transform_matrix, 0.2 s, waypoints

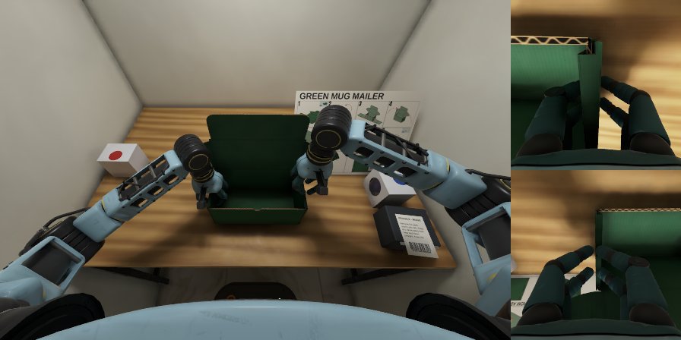R 403 -145 917, 1 1 -100, 1 100 1, 3, tips 18 -11 131, 19 8 130, -19 9 130, -19 -11 131. L 405 129 840, 0 -7 -100, 0 100 -7, 2, tips 19 11 129, 19 -7 131, -19 -7 130, -19 11 130. Base. Head 0 54. Camera 122 1 1386, 58 0 -81, 0 -100 0
right matrix: -1.000 0.005 0.006 0.403 0.005 1.000 0.012 -0.145 -0.006 0.012 -1.000 0.917; gripper: 0.003; thumb: 0.018 -0.011 0.131; index: 0.019 0.008 0.130; middle: -0.019 0.009 0.130; ring: -0.019 -0.011 0.131
left matrix: -1.000 0.004 0.004 0.405 0.003 0.997 -0.072 0.129 -0.004 -0.072 -0.997 0.840; gripper: 0.002; thumb: 0.019 0.011 0.129; index: 0.019 -0.007 0.131; middle: -0.019 -0.007 0.130; ring: -0.019 0.011 0.130
base: 0.000 0.000 0.000
head: -0.001 0.948

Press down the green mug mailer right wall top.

right matrix: -1.000 0.005 0.002 0.403 0.005 1.000 0.000 -0.147 -0.002 0.000 -1.000 0.913; gripper: 0.011; index: 0.019 0.018 0.135; middle: -0.019 0.015 0.134
left matrix: -1.000 0.005 0.003 0.407 0.005 0.997 -0.071 0.129 -0.004 -0.071 -0.997 0.839; gripper: 0.000; thumb: 0.019 -0.018 0.111; index: 0.019 0.035 0.092; middle: -0.019 0.033 0.093; ring: -0.019 -0.032 0.094
head: 0.002 0.947
